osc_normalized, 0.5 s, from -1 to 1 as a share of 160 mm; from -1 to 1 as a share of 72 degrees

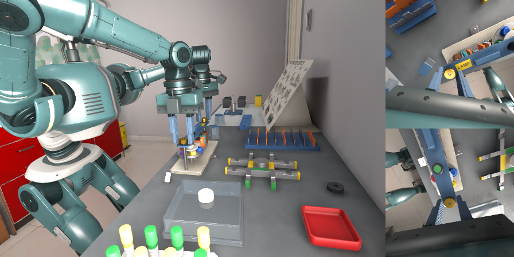R 440 -110 100, 0 0 -100, 100 -6 0, 33. L 440 106 102, 0 0 -100, -61 -79 0, 33. Base. Camera 643 -619 290, -31 91 -29, 95 30 -8

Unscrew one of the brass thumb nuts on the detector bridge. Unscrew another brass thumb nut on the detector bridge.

[0.002, 0.000, -0.001, 0.000, -0.001, -0.102, 0.40, -0.001, 0.000, 0.001, -0.001, 0.000, -0.098, 0.41, 0.000, 0.000, 0.000]
